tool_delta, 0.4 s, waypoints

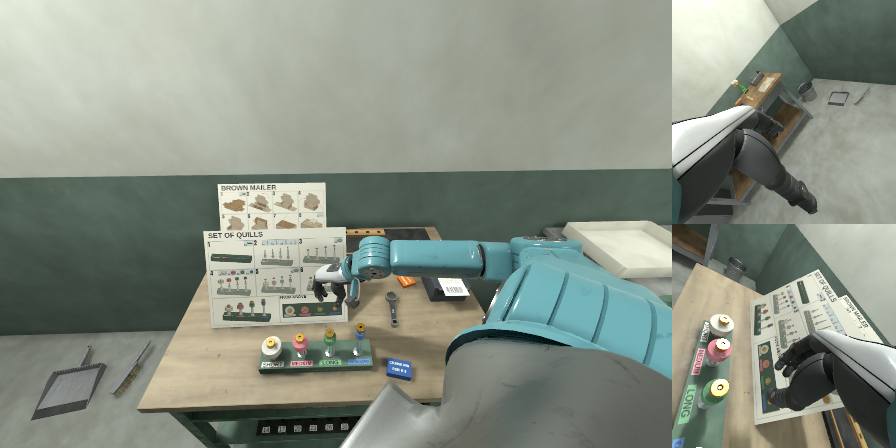R -16 549 413, 0 100 0, -82 0 58, 29, tips 15 25 125, 24 69 126, 6 69 125. L -540 310 -206, -1 100 1, 97 1 -25, 96, tips 15 12 123, 21 -106 124, 4 -106 125. Base. Head -46 36. Camera 1541, 0 59 81, 100 0 0

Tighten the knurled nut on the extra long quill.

R500500500500500501499t499500500i500500500m500500500 L501500500 B489488498 E501500
